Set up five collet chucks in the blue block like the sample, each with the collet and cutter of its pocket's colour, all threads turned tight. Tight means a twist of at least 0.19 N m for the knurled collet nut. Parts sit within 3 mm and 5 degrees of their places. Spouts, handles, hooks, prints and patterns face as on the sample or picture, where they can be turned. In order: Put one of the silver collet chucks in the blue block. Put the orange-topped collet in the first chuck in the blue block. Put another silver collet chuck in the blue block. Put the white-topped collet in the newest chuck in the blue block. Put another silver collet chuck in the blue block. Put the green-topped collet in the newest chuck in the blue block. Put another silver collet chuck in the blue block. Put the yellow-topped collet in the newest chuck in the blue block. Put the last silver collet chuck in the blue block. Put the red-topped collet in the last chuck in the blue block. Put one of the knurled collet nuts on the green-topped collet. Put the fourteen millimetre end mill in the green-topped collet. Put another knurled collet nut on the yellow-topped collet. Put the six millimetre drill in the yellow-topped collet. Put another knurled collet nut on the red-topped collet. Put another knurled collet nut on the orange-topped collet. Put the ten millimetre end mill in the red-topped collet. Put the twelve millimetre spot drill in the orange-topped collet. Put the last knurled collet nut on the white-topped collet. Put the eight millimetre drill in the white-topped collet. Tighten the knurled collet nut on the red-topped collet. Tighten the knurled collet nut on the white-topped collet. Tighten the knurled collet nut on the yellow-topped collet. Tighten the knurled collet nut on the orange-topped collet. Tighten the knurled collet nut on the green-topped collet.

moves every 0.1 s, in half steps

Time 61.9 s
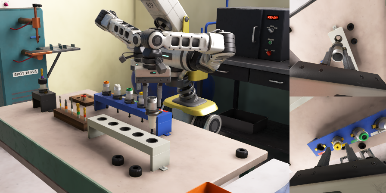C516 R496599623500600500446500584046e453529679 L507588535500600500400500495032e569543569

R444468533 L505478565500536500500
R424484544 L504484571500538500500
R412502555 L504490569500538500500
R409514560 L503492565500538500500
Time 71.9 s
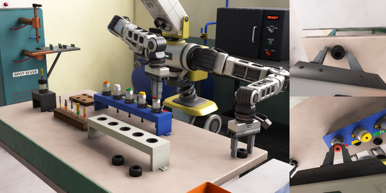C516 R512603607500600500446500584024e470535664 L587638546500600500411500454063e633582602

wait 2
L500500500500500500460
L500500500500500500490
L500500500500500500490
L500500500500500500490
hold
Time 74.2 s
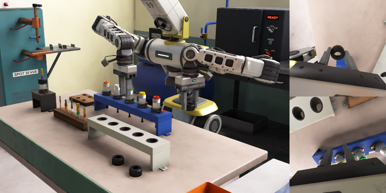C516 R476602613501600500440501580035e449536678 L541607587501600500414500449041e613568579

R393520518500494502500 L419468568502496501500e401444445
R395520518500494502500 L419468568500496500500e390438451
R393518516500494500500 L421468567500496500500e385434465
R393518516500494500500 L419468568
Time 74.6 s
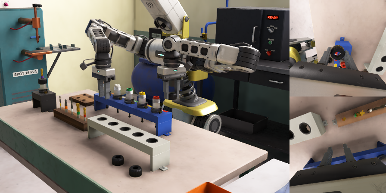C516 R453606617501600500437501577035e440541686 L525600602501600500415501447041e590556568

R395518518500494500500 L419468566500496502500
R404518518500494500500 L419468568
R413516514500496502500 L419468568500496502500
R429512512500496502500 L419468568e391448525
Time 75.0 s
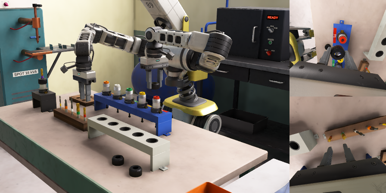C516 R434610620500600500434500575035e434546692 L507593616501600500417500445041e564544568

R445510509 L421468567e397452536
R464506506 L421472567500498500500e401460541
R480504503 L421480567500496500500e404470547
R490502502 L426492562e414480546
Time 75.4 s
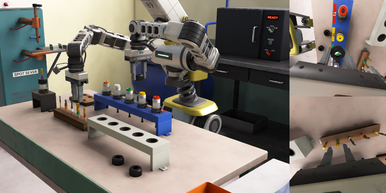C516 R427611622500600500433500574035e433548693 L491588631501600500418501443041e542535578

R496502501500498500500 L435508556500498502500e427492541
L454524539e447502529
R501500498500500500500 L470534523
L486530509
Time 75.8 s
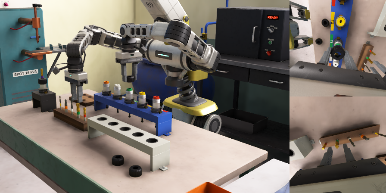C516 R426611622500600500433500574035e433548693 L482594639501600500418500442041e530535585

L495520503
L500510500
hold
hold
hold
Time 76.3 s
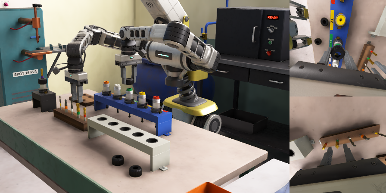C516 R426611622500600500433500574035e433548693 L482595639500600500418500442041e529536585

hold
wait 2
R502514501 L500510500500498500500
R504532501 L500520500
R502552500 L500528500
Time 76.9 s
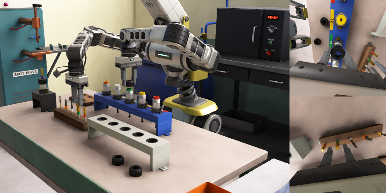C516 R427616622500600500433500574035e432550693 L482598639500600500419500442041e528537584

R500558498 L500530500
R500548500e499516494 L500526500
R500530500500500500465 L502520500
R500512500 L502514500
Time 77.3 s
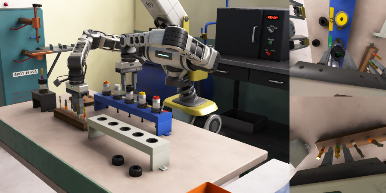C516 R427625622500600500433500574015e432554692 L482604639500600500419500442041e527540584

R500506500 L500510500
L498506500
hold
hold
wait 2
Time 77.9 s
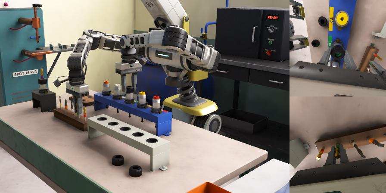C516 R427625622500600500433500574013e432554692 L482604639500600500419500442041e527540584

L500502500502500500517
L500500500
hold
L498496500
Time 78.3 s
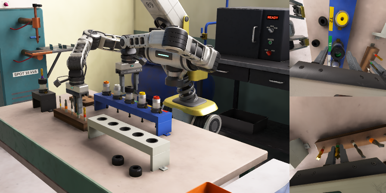C516 R427625622500600500433500574013e432554692 L482604639500600500419500442058e527540583

L498494500
L500492500
L500482500
L499472496500502500505
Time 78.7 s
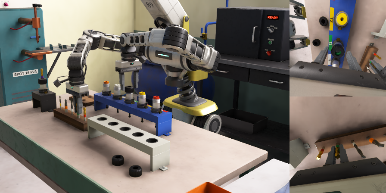C516 R427625622500600500433500574013e432554692 L482601639500600501419501442058e528540584

L497468478498506500500
R500500500 L496470454498510500500
R500488500 L495482425498516500500
R500472500 L494498403498520500500
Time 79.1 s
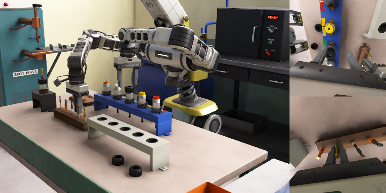C516 R427623622500600500433500574013e432554692 L481597627500600499414499450063e533539580

R500454500 L494508395498524500500e551522464
R500444500 L494512393498526500500
R504438501 L496516392496526501500
R513438503 L498518392496528501500
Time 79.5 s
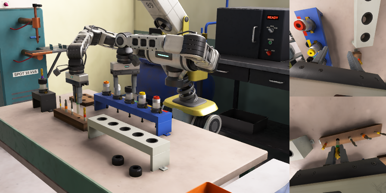C516 R428612622500600500433500574013e433549693 L479599604499600498406498467063e543545573

R538438514 L502518393496528501500
R565438522 L502520393496528501500
R584442528e510450524 L504518394496530501500
R593446530e513450522 L504518394496530501500
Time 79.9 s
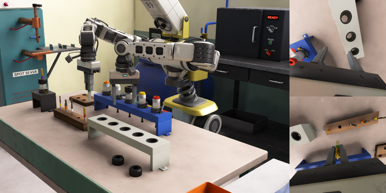C516 R442599626500600500433500574013e434540698 L480603581498600496401497487063e551551568

R595450531e515456519 L506520394496530501500
R595454531e518460514 L508520393496530501500
R595454531 L513520394496532501500
R597456531 L515520396494532501500
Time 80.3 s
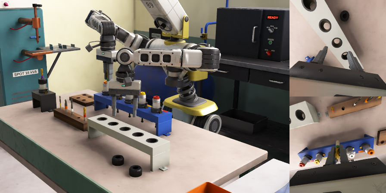C516 R462589633500600500433500574013e438531701 L482608558496600495401497510063e555555566

R591462530 L515520394494530499500
R582472526 L517520396496528499500
R569484521e522474497 L519520397496528501500
R555496516 L521522397496528501500
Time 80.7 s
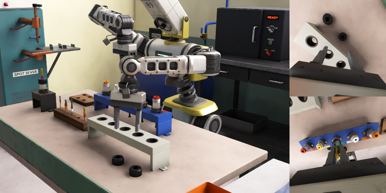C516 R479584638500600500433500574013e443525701 L486612536495600493405497530063e556559566

R533506511 L524526400494528499500
R513510505 L525534404494526499500
R504508501 L524544418496522499500
R502504500 L520550434496520499500
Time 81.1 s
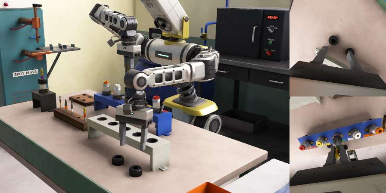C516 R482585639500600500433500574013e444524700 L491620517494599491411499546063e552564566

R500502500 L512550456496516499500
L507544476498512500500
L502532489498508500500
L499520496
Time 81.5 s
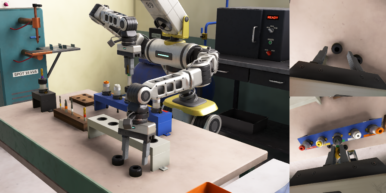C516 R482586639500600500433500574013e444524700 L493629512494599490415500553063e548569567

L500510498
L500504500
hold
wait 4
R500506500 L502510501
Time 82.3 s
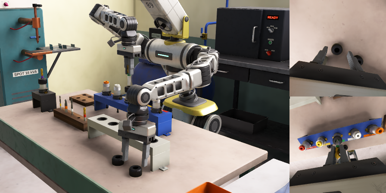C516 R482586639500600500433500574013e444524700 L492630511494599490415500553063e548570567

R500514498 L505520503
R500522498 L505532503
R500524500 L504536501
R500522502 L502530500
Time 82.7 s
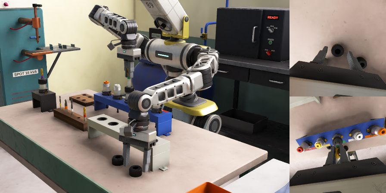C516 R482590639500600500433500574013e443525699 L493636512494599490416500553063e549572566

R500522500 L500520500500500500460
R500522500 L498510500500500500460
R500522500 L500506500500500500460
R500522500e501502496 L500504500500500500490
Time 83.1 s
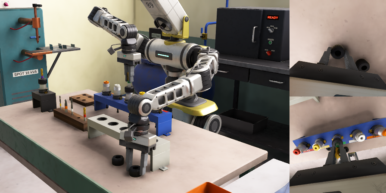C516 R482594639500600500433500574013e442527698 L493638512494599490415500553041e549573567

R500522498 L500504500500500500490
R500518500 L500504500500500500490
R500514500
hold
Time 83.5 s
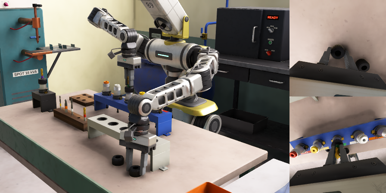C516 R482599639500600500433500574013e442528697 L493638512494599490415500553041e549574567

R500502498
hold
hold
R500500500500500500517 L500490500
L500472500500498500500
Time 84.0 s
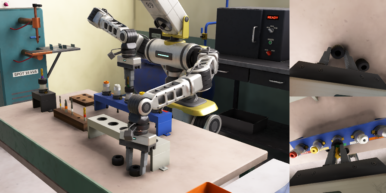C516 R482599639500600501433500574029e442528697 L493637512494599490415500553041e549573567

R500498500 L499440504500490500500
R500496500 L497416513502482500500e510452500
R500494500 L494406528502478500500
R500494500 L490408545502476500500
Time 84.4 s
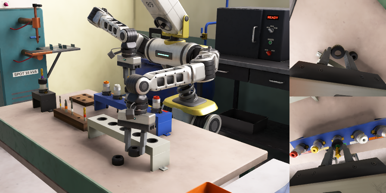C516 R482598639500600500433500574030e442528697 L492620516495599490409500542041e551565566

R500482500 L489422566502474500500
R500466500498500500497 L484438582502472500500
R498448500 L485458594502470500500
R490440502 L486472602502470500500
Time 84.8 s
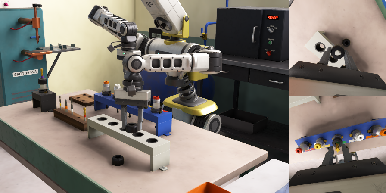C516 R482589639500600499433501574027e442526699 L489608534498599489402500522041e557557566

R462458505502504500500 L491480605502470500500
R430484510502508500500e482506539 L492482607502470500500e511480504
R405506514500510500500 L494484606502468500500
R394518514498512500500 L498484607502468500500
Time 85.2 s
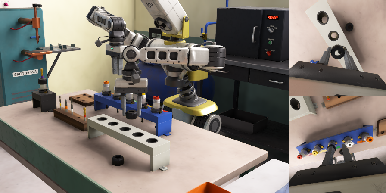C516 R466587641500600499437501578027e439527707 L489604557500599489400500499041e560554566

R392526513500514502500 L500484609502468500500
R392530513500514502500 L502486608502468500500
R393530515500514500500e477528534 L506486607502468500500
R391530515500514500500e481528531 L508484607500470500500
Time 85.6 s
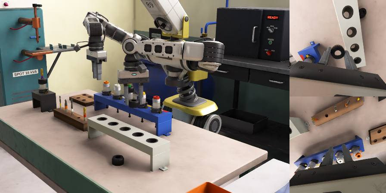C516 R443593644501600500446501584027e433534715 L490601579502599490403500476041e559550567

R393530515500514502500e483528522 L510484606500470498500
R393532515500514502500e486528518 L512486606500470498500
R392532513500514500500 L514486606500472500500e467468518
R394534512500512500500 L516486603500474500500e466466520
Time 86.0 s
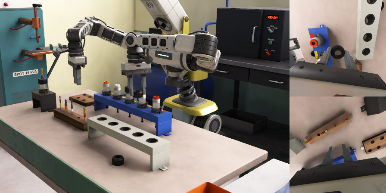C516 R420600648501600500454500589027e429540719 L493597602505599489410500457041e553545570

R402534512500512502500 L516488595500476500500e464472521
R414538512500510502500 L513490585502478500500e466474522
R434536507499508502500 L512492569502484500500
R454534504499506502500 L510492553500488500500
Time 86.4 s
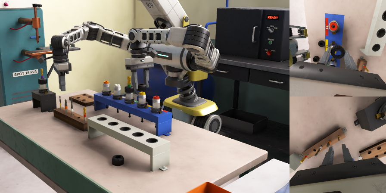C516 R403607650500600500461500592027e427546718 L496596618507599490417500445041e546539575

R474526504 L506494536500492500500
R488518501500502500500 L503498522
R496510499 L502500510
L501500504500498500500
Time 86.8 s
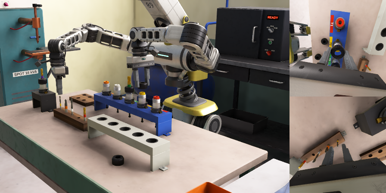C516 R400611650500600500462500592027e426548717 L497595623507599490418500442041e543537576

L500498500
hold
hold
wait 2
R500516500 L500510500
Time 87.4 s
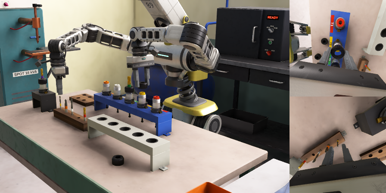C516 R401611650500600500462500592027e426548717 L497595623507599490419500442041e543537576

R500534500 L498520500
R500552500 L498528500
R500558500 L500530500
R500550500 L500526500
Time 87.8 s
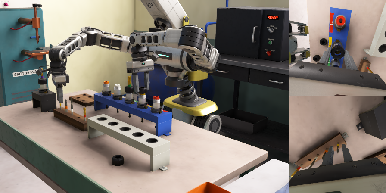C516 R401622650500600500462500592027e425553717 L497601623507599490419500442041e542539576

R500532500500500500473 L500520500
R500514500 L500514500
R500506502 L502512500
hold
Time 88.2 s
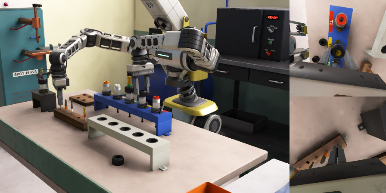C516 R401625650500600500462500592005e425554717 L497604623507599490419500442041e541541575

hold
R500492500 L500502500500502500516
R500476500
R500456500 L500500500500500500500
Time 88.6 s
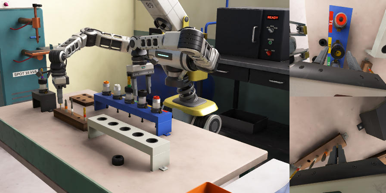C516 R401621650500600500462500592005e425554717 L497604623507599490418500442057e541541575

R500446500 L500496500
R502442500e507472503 L500494500
R510442498e508468500 L500492500
R533446490 L500482500
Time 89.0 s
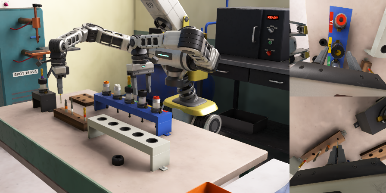C516 R402609650500600500462500593005e426548718 L497603623507599490418500442057e541540575

R560450482 L499470494500502500506
R581456477 L496466472502508500500
R593462475 L490472447502516500500
R598468473 L484488420504524499500
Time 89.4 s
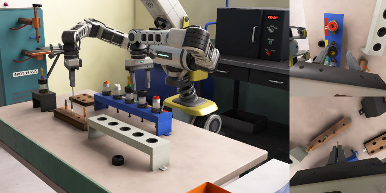C516 R420600645500600500462500592005e429542717 L495596615506599491414501449061e545540574

R600472473e518468479 L479502400504530499500e542526476
R600472471e520466473 L477512390504532499500e538528479
R598472473e521470468 L479516390504534499500e530532481
R598474473e523472466 L479520392504538499500e523532484
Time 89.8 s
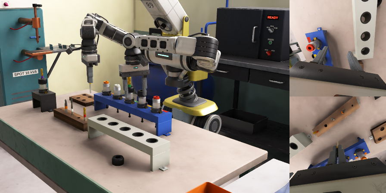C516 R441594639500600500462500593005e433535711 L490599592506600493404503471063e553546569

R600474473 L477520392504538501500e516528488
R600472473 L475520393504538501500e508524492
R598472473 L478520394504540501500
R598474473 L478520394504540501500
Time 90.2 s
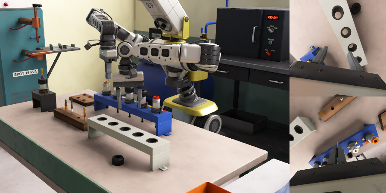C516 R462588633500600500462500593005e439529702 L485603569504600496400504499063e555552567

R598474473 L476518395502540501500
R598474471 L476522395502540501500
R596476472e552472451 L476528395502538501500
R591482475 L477540399503536503500
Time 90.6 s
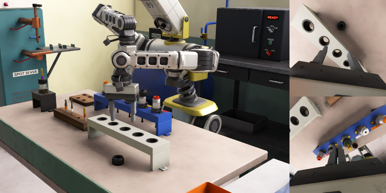C516 R483583627500600500462500592005e448524692 L481609547502600499404503527063e550557567

R581490479 L477552409501536504500
R566500483 L481564426500532502500
R550508486 L484570446500528502500
R529512491 L488566468500522502500
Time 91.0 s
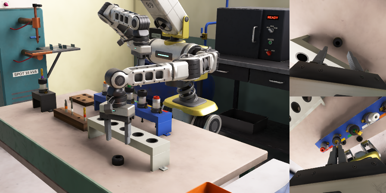C516 R496584623500600500462500592005e456522684 L478622532501600500412501547063e539564570

R511512495 L493556485500518502500
R502510500 L495538495
L496524499498506500500
hold
